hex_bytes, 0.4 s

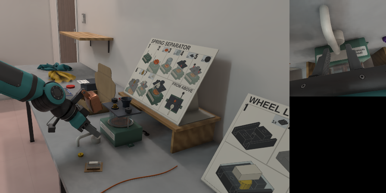R -168 418 790, 59 72 37, -53 0 85, 34. Camera 463, 2 32 95, 100 -5 0

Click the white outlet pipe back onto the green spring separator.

8038037FB7FF80A7FFFF0
